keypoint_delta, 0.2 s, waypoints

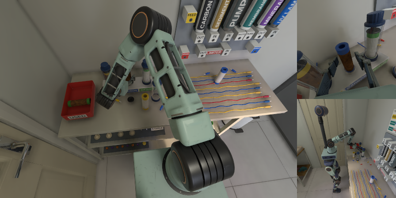R -128 627 572, 21 42 88, 97 -1 -22, 65. Base. Head -8 57. Camera 741, 0 84 55, 100 0 0

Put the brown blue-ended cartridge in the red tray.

R498501500540499491462500509 B500500500
